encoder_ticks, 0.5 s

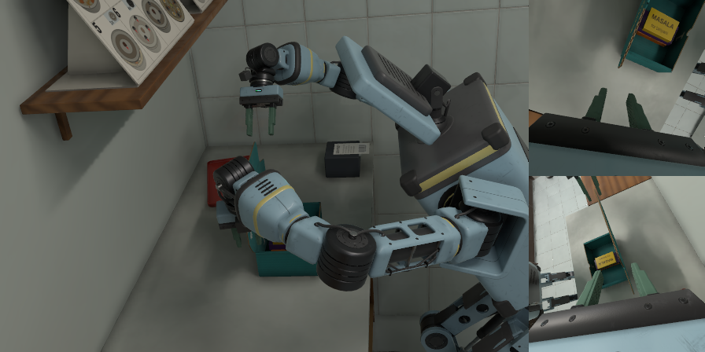R joints 137 36 -74 74 122 -88 -34, 582 -139 1126, 3 62 -78, 99 -12 -6, 51. L joints 139 42 -90 85 111 -91 -35, 572 211 1013, 3 -26 -96, -99 -17 2, 36. Torso joints 333. Base. Camera 266 1419 1862, 18 -86 -48, -98 -14 -11
3606,2462,1208,2895,3440,1046,1657,51,3628,2529,1027,3019,3315,1018,1655,36,333,0,0,2048

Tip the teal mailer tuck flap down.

3625,2382,1200,2754,3478,989,1522,41,3632,2478,1018,2938,3334,988,1536,36,331,0,0,2048
